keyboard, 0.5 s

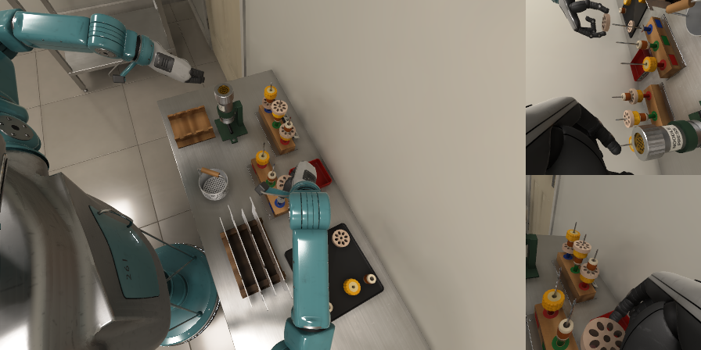R 95 614 257, -26 95 16, 53 0 85, 32, tips 15 13 124, 15 77 125, 6 44 69. L -164 550 551, 32 74 59, -88 1 47, 14, tips 15 -26 125, 16 -67 126, 6 -44 74. Base. Camera 822, 4 91 41, 100 -5 0

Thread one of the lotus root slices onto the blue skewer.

R> a1 f9 w2 x15
